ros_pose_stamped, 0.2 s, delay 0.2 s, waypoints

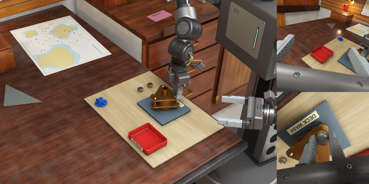R 463 50 99, 0 0 -100, 15 99 0, 25. L 481 351 255, 74 -66 -11, -67 -74 -5, 110. Base. Camera 1146 1081 1065, -35 -71 -62, -90 44 1
right_pose: {position: {x: 0.4629, y: 0.0497, z: 0.0989}, orientation: {x: -0.074, y: -0.997, z: -0.002, w: 0.000}}
right_gripper: {position: 0.0247}
left_pose: {position: {x: 0.4814, y: 0.3514, z: 0.2555}, orientation: {x: 0.688, y: -0.282, z: 0.631, w: 0.221}}
left_gripper: {position: 0.1100}
base: {forward: 0.0000, left: 0.0000, turn_left: 0.000}

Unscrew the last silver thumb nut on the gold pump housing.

right_pose: {position: {x: 0.4635, y: 0.0493, z: 0.0982}, orientation: {x: -0.488, y: -0.873, z: -0.002, w: 0.001}}
right_gripper: {position: 0.0354}
left_pose: {position: {x: 0.4815, y: 0.3512, z: 0.2556}, orientation: {x: 0.688, y: -0.282, z: 0.631, w: 0.221}}
base: {forward: 0.0001, left: 0.0000, turn_left: 0.000}
